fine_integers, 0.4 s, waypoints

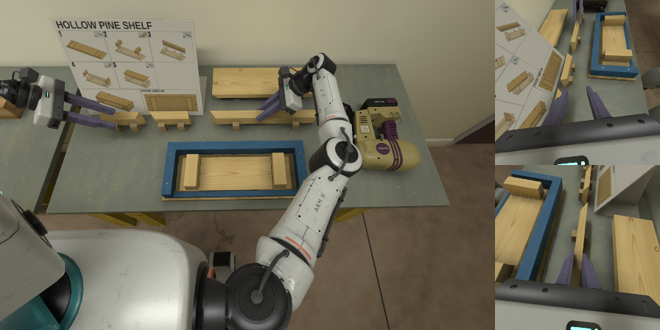R 594 -293 67, 0 60 -80, 100 0 0, 19. L 521 171 158, 16 -65 -74, -97 -25 0, 45. Base. Camera 99 -227 738, 41 -2 -91, -3 -100 1
59397,-29323,6701,-18482,-18500,-6233,1860,52089,17068,15793,20392,-15788,7827,4509,0,0,0

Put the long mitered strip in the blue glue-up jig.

59375,-29224,8752,-18500,-18495,-6228,822,52090,17071,15790,20393,-15787,7826,4509,-9,0,-1
